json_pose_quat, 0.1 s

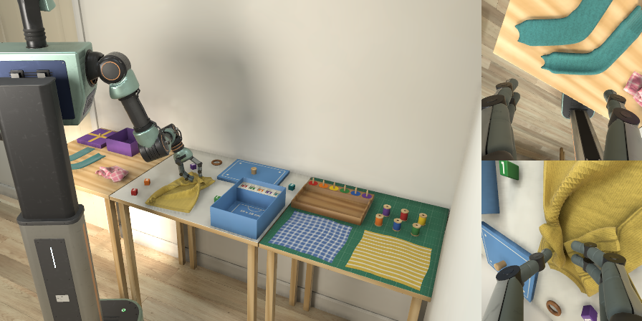R 372 -472 847, -8 -46 -88, 12 88 -47, 29, tips 0 -24 146, 12 22 147, -12 22 147. L 544 237 946, 0 0 -100, 0 -100 0, 126, tips 0 75 145, 12 -74 147, -12 -74 147. Base. Camera -1449 -622 1819, 90 -3 -44, -3 -100 0
{"right": {"position": [0.372, -0.472, 0.847], "rotation": [0.022, -0.067, -0.968, 0.240], "gripper": 0.029, "thumb": [0.000, -0.024, 0.146], "index": [0.012, 0.022, 0.147], "middle": [-0.012, 0.022, 0.147]}, "left": {"position": [0.544, 0.237, 0.946], "rotation": [0.001, -1.000, 0.000, 0.001], "gripper": 0.126, "thumb": [0.000, 0.075, 0.145], "index": [0.012, -0.074, 0.147], "middle": [-0.012, -0.074, 0.147]}, "base": [0.000, 0.000, 0.000]}

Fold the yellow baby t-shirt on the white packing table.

{"right": {"position": [0.368, -0.464, 0.866], "rotation": [0.019, -0.068, -0.971, 0.228], "gripper": 0.034, "thumb": [0.000, -0.026, 0.146], "index": [0.012, 0.024, 0.147], "middle": [-0.012, 0.025, 0.147]}, "left": {"position": [0.544, 0.238, 0.946]}}
